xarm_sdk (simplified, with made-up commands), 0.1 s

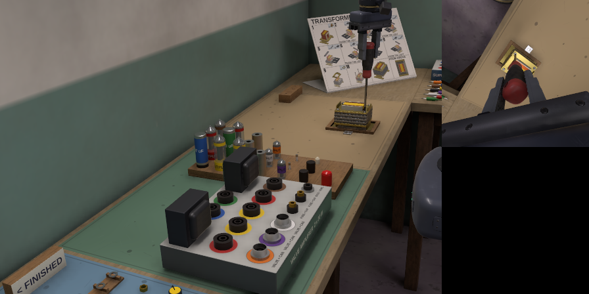R 367 -409 1033, 2 -1 -100, 61 79 1, 32. Base. Camera 98 1006 1329, 44 -82 -37, -89 -45 -7
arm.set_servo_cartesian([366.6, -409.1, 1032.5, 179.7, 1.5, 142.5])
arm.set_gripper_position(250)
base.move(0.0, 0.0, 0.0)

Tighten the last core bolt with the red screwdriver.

arm.set_servo_cartesian([366.5, -409.5, 1031.1, 179.7, 1.5, 140.7])
arm.set_gripper_position(180)
base.move(0.0, -0.1, 0.0)
